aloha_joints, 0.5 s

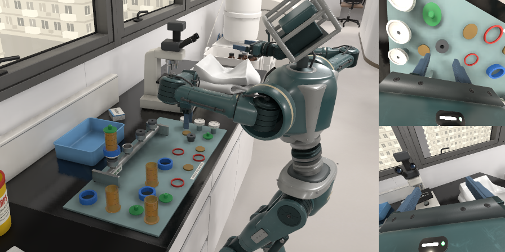R joints 70 103 -69 127 2 -24 -88, 492 -428 1195, 100 1 -1, 1 -100 1, 110. L joints 97 20 -104 91 -83 78 -87, 467 45 945, 0 -1 -100, -40 92 -1, 55. Torso joints 403. Base. Camera -373 1225 1662, 51 -73 -45, -81 -59 3
[1.692, 0.348, -1.810, 1.588, -1.451, 1.363, -1.520, 0.50, 1.224, 1.801, -1.206, 2.215, 0.041, -0.422, -1.534, 1.00, 0.403, 0.000, 0.000, 0.000]

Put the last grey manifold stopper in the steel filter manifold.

[1.663, 0.335, -1.826, 1.620, -1.482, 1.331, -1.472, 0.50, 1.224, 1.800, -1.206, 2.215, 0.041, -0.422, -1.534, 1.00, 0.403, 0.000, 0.000, 0.000]
